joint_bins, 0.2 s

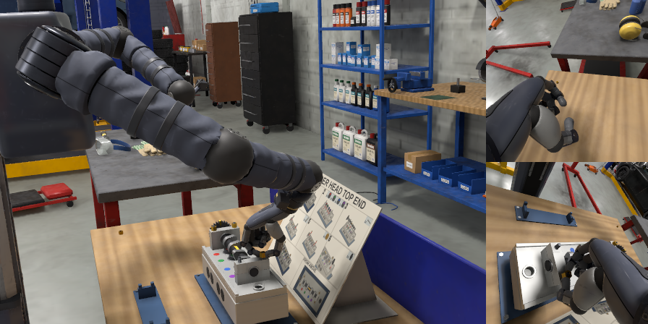R joints 56 25 -82 64 102 -79 -107, 468 -109 926, 0 0 -100, -74 67 0, 4, tips 18 32 107, 19 58 108, 7 44 74, -10 40 66, -22 39 60. L joints 97 57 -124 123 66 -101 -159, 411 364 1094, 36 14 -92, 54 -84 8, 12, tips 17 -28 106, 17 -66 108, 6 -44 74, -10 -40 66, -21 -39 59. Torso joints 901. Base. Camera 53 -1274 1452, 30 92 -23, 95 -32 -5

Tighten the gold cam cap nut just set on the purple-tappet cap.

115 153 137 161 122 175 196 0 128 133 126 128 124 126 128 128 127 128 128 127 129 128 127 128 128 128 129 129 127 129 31 128 128 128 128 128 128 128 128 128 128 128 128 128 128 128 127 128 128 128
